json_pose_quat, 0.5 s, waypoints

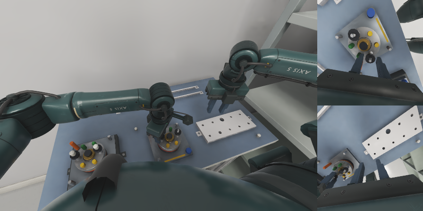R 326 -325 170, 0 0 -100, -36 -93 0, 35. L 330 -108 91, 0 -1 -100, -70 72 -1, 37. Base. Camera 104 -25 530, 64 -21 -74, -32 -95 0
{"right": {"position": [0.326, -0.325, 0.170], "rotation": [0.002, -0.984, 0.181, 0.002], "gripper": 0.035}, "left": {"position": [0.330, -0.108, 0.091], "rotation": [0.001, -0.377, 0.926, -0.003], "gripper": 0.037}, "base": [0.000, 0.000, 0.000]}

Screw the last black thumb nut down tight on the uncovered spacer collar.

{"left": {"position": [0.329, -0.107, 0.090], "rotation": [0.000, -0.549, 0.836, -0.002]}}
